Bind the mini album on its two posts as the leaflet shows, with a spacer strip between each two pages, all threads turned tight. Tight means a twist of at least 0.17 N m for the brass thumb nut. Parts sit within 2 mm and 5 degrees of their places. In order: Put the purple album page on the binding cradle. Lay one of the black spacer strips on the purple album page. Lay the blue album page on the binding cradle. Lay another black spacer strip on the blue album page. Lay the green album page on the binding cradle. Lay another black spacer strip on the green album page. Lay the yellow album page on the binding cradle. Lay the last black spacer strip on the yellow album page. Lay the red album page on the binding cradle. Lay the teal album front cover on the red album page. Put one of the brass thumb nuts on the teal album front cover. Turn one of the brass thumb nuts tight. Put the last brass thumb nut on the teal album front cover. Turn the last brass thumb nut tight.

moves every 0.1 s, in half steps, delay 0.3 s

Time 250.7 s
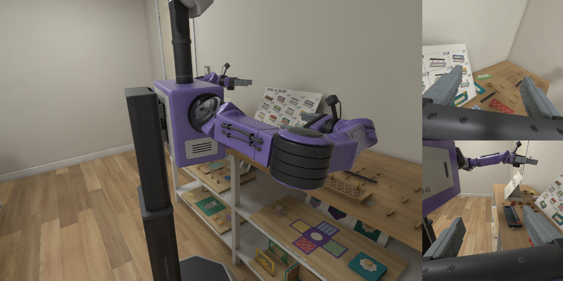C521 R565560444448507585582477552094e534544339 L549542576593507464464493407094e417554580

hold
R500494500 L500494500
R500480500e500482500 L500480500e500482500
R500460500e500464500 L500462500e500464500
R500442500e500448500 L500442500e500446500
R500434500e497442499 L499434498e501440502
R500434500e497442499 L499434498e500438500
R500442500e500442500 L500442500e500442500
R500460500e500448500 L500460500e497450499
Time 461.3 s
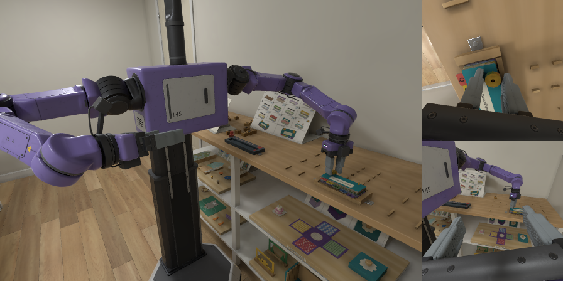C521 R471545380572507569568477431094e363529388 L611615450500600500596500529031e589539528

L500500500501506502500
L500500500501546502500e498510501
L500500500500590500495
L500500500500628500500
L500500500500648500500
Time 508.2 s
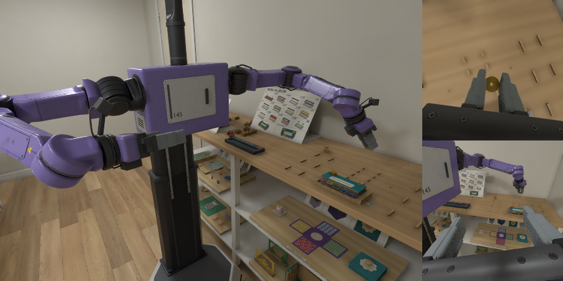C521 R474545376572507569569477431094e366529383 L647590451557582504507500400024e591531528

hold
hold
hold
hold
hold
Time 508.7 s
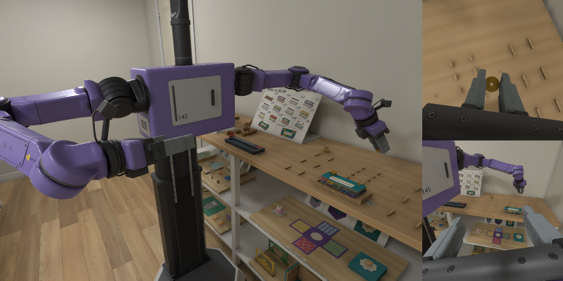C521 R478545370572507569569477431094e369529379 L650590446557582504507500400024e594531523

L485510492500504500500
L468518485500508500500
L446530476500516500500
L433540467500522500500
L420548461500528500500
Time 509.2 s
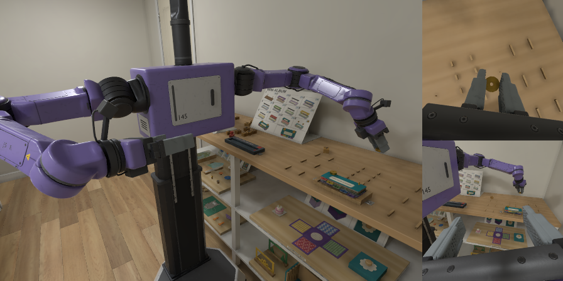C521 R478545371572507569568477431094e369529379 L649590446557582503506500400024e593531524

L412554457500532500500
L412552457500532500500
L415550460500530500500
L423544464500526500500
L431540468501522502500
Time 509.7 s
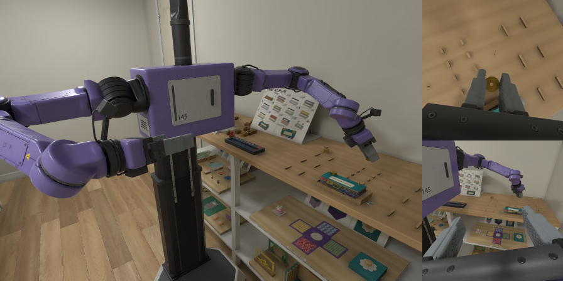C521 R477545371572507569568477431094e369529379 L636598440557582495490500400024e594532523

L442534471498518501500
L452530476499514503500
L468520485498510501500
hold
hold
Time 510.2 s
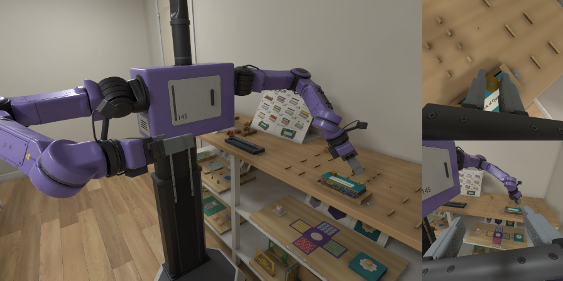C521 R477545371572507569568477431094e369529379 L622606433556582486475500403024e595534520

hold
hold
hold
L504500499
L510500497
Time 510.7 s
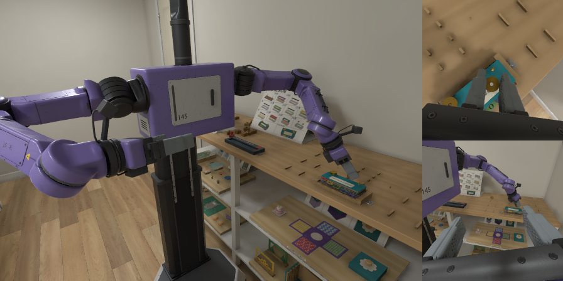C521 R477545371572507569568477431094e369529379 L619608432555582483472499404024e595535520

L513502496
L515502495502500499500
L515502495
L515502495
L513502496
L516500497
L516500497
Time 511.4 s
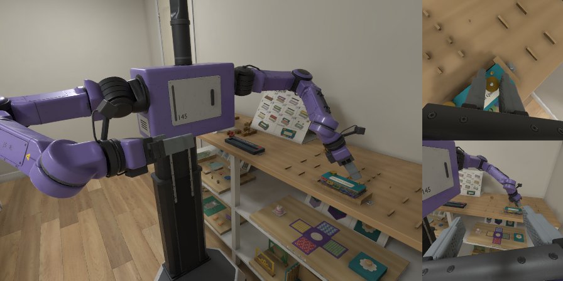C521 R477545371572507569568477431094e369529379 L622609431555582484472500404024e595535518

L515502495
L513504496
L513506496
L510508497
L506510498
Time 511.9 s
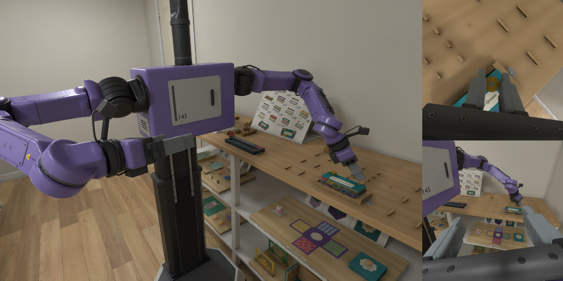C521 R477545371572507569568477431094e369529379 L625609430555582484472500404024e596535518

L504512499
L502512499
L502510499
L500510500
L500510500
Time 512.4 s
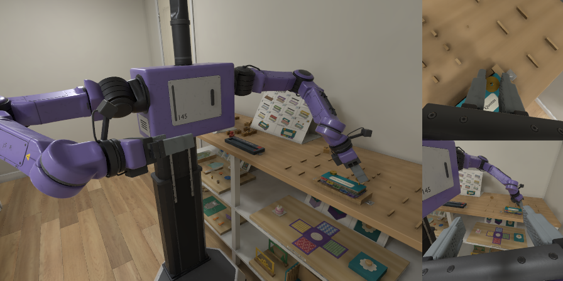C521 R477545371572507569568477431094e369529379 L626611429555582484472500404024e596536517

L500510500
hold
hold
hold
hold
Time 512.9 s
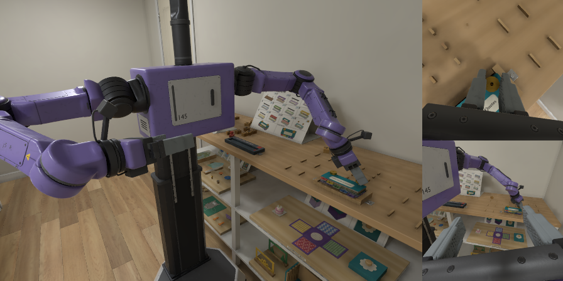C521 R477545371572507569568477431094e369529379 L626613429555582484472500404024e596536516

L498500501500500500510
L498500501500500500509
hold
hold
L502490499500498500500
L503474495501496502500
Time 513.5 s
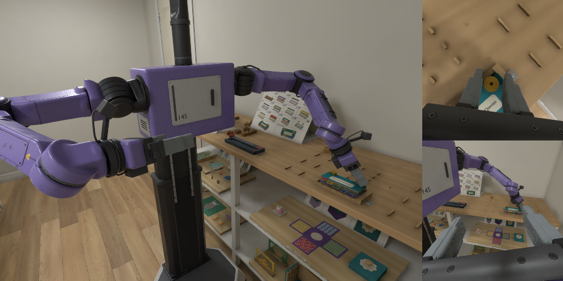C521 R477545371572507569568477431094e369529379 L626613429555582484472500404033e596536516

L504466494501484504500
L504472494501466510500
L504484499503446516500e512508458
L503494501502434518500
L501498504501430521500
L499500504499428521500
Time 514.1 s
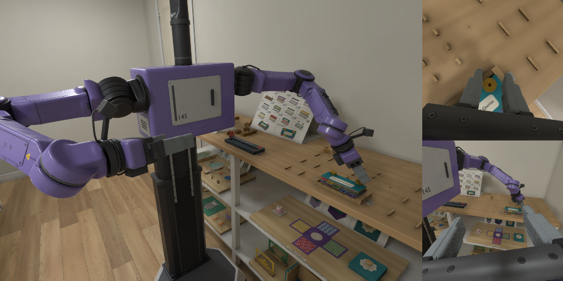C521 R477545371572507569568477431094e369529379 L627609429554583489481500402033e597536513

L500498506496428520500
L497498505494428521500
L497498505494428519500
L497500503491428518500
L497500503489428518500
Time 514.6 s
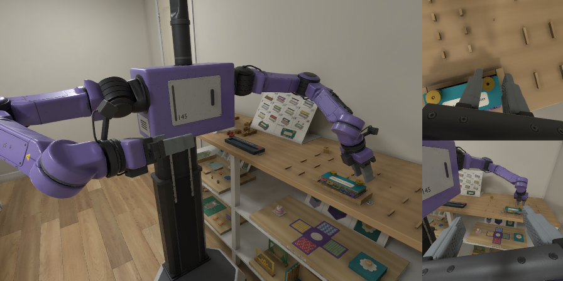C521 R477545371572507569568477431094e369529379 L627608430542590511526500404033e599537504

L497500505489428516500
L496500506486428515500
L495500504485428513500
L494502502483428512500e497514505
L494502502483428512500
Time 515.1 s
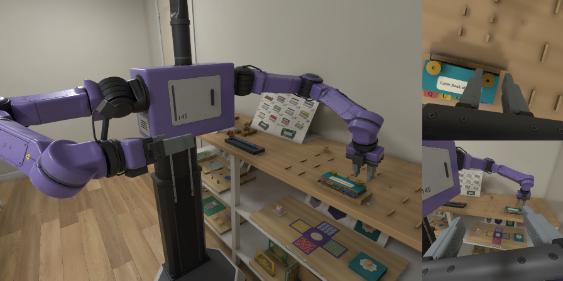C521 R477545371572507569568477431094e369529379 L627608430523595521567500426033e599538500

L494502502480428511500
L494500500479428507500
L494500500478428505500
L493500498480428502500
L492502496479428501500
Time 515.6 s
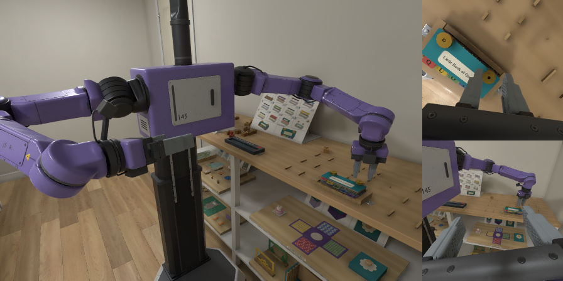C521 R477545371572507569568477431094e369529379 L626609431506598517594500465033e599540501

L492502496479428501500
L494502496483438499500
L497500497487458500500
hold
hold
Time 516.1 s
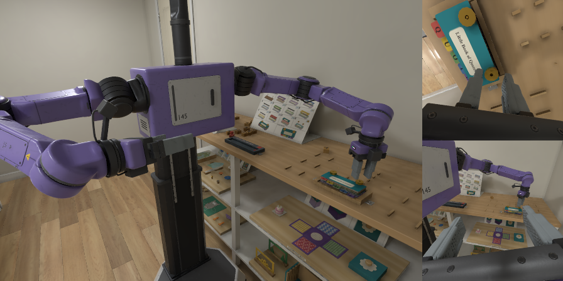C521 R477545371572507569568477431094e369529379 L624609430500600504599499511033e598541507

hold
hold
hold
L500514500
L500526500
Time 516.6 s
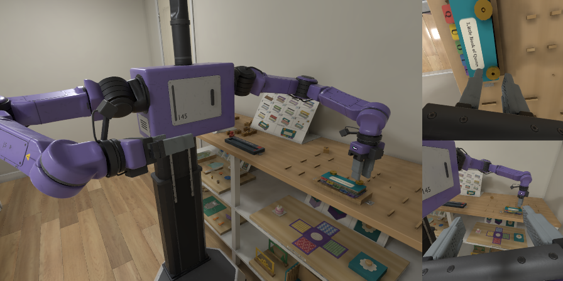C521 R477545371572507569568477431094e369529379 L624609430500600500597500525033e598541508

L500534500
L500532500
hold
hold
L501504502
hold
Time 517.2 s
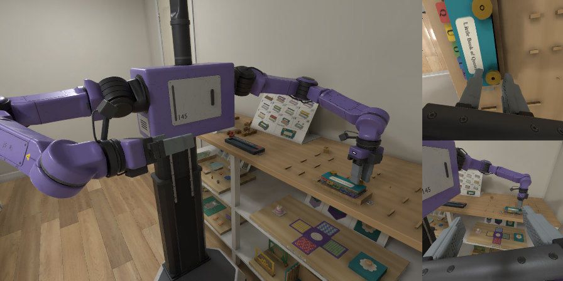C521 R477545371572507569568477431094e369529379 L624614430500600500597500525033e598542507

L500500500500500500467
L500500500
hold
hold
hold
